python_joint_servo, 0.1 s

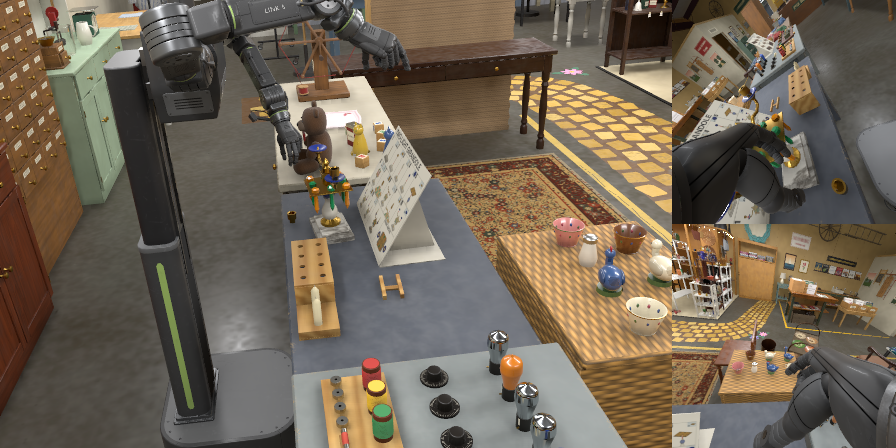R joints 3 113 9 111 101 -49 64, 502 -360 623, 21 44 -87, 90 -44 0, 53, tips 12 -5 104, 12 84 105, 5 37 62, -8 34 55, -18 33 50. L joints 57 80 -112 131 37 -21 9, 271 210 214, -1 2 -100, -44 90 2, 40, tips 13 -13 104, 20 -66 105, 6 -65 105, -8 -34 55, -18 -33 50. Torso joints 922. Base. Camera 291 -1701 961, 5 89 -46, 99 -9 -7
right.servo_j([0.052, 1.972, 0.157, 1.935, 1.756, -0.851, 1.115])
right.gripper.move(0.053)
right.move_thumb(0.012, -0.005, 0.104)
right.move_index(0.012, 0.084, 0.105)
right.move_middle(0.005, 0.037, 0.062)
right.move_ring(-0.008, 0.034, 0.055)
right.move_little(-0.018, 0.033, 0.050)
left.servo_j([0.988, 1.393, -1.948, 2.295, 0.652, -0.374, 0.150])
left.gripper.move(0.040)
left.move_thumb(0.013, -0.013, 0.104)
left.move_index(0.020, -0.066, 0.105)
left.move_middle(0.006, -0.065, 0.105)
left.move_ring(-0.008, -0.034, 0.055)
left.move_little(-0.018, -0.033, 0.050)
torso.move(0.922)
base.move(0.000, 0.000, 0.000)

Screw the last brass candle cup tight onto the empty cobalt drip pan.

right.move_index(0.012, 0.083, 0.105)
right.move_middle(0.005, 0.037, 0.061)
right.move_little(-0.018, 0.033, 0.049)
left.servo_j([0.652, 1.241, -1.771, 2.115, 0.180, -0.311, 0.565])
left.move_thumb(0.013, -0.013, 0.105)
left.move_index(0.020, -0.065, 0.106)
left.move_little(-0.018, -0.033, 0.049)
